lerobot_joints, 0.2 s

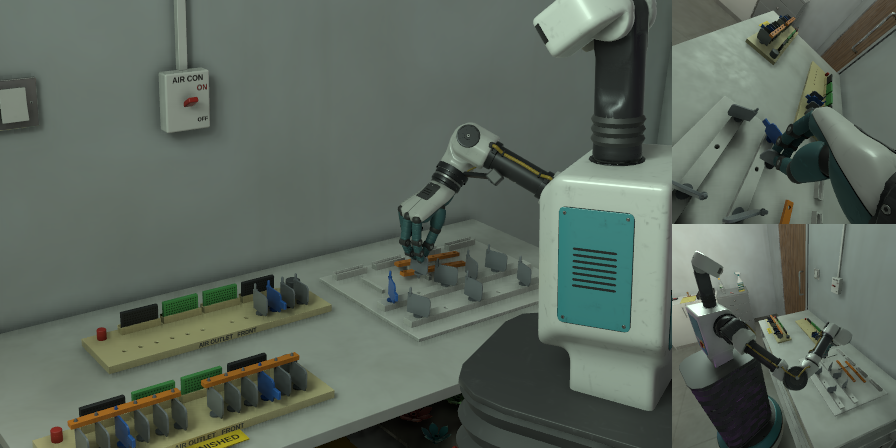R joints 24 56 98 92 -89 -52, 463 -388 104, 3 5 -100, 41 91 6, 0, tips 15 41 124, 24 54 125, 6 54 125, -10 41 57, -21 41 53. Torso joints 278. Base. Camera -276 1214 822, 47 -81 -35, -86 -51 2
{"j1.pos": 24.1, "j2.pos": 56.0, "j3.pos": 98.0, "j4.pos": 91.8, "j5.pos": -89.4, "j6.pos": -51.6, "grip.pos": 0, "thumb_x.pos": 14.9, "thumb_y.pos": 40.8, "thumb_z.pos": 124.0, "index_x.pos": 23.5, "index_y.pos": 53.8, "index_z.pos": 125.4, "middle_x.pos": 6.4, "middle_y.pos": 54.4, "middle_z.pos": 124.7, "ring_x.pos": -9.5, "ring_y.pos": 41.1, "ring_z.pos": 57.4, "little_x.pos": -21.3, "little_y.pos": 40.7, "little_z.pos": 52.6, "t1.pos": 278.5, "forward.pos": 0.0, "left.pos": 0.0, "turn_left.pos": 0.0}

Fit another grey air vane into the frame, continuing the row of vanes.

{"j1.pos": 31.0, "j2.pos": 51.2, "j3.pos": 99.0, "j4.pos": 88.2, "j5.pos": -95.7, "j6.pos": -46.5, "grip.pos": 0, "thumb_x.pos": 16.9, "thumb_y.pos": 55.7, "thumb_z.pos": 118.1, "index_x.pos": 21.8, "index_y.pos": 46.8, "index_z.pos": 123.1, "middle_x.pos": 5.8, "middle_y.pos": 47.6, "middle_z.pos": 121.2, "ring_x.pos": -10.5, "ring_y.pos": 42.1, "ring_z.pos": 56.4, "little_x.pos": -21.3, "little_y.pos": 41.7, "little_z.pos": 50.6, "t1.pos": 278.5, "forward.pos": 0.0, "left.pos": -0.1, "turn_left.pos": 0.0}
